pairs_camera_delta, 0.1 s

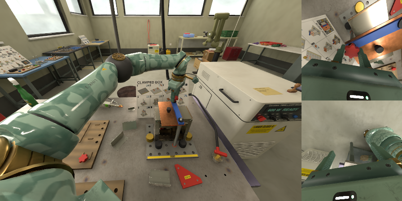R 506 402 64, -1 80 60, -85 31 -43, 110. L 141 -15 595, 0 80 60, -62 47 -63, 40. Base. Head 33 37. Camera 612, 0 -80 -60

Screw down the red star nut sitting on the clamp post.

R: position x=+0 y=+0 z=+0 | L: position x=-1 y=+0 z=+1 rotation rx=+0.0 ry=+4.1 rz=+3.5 grip=-10
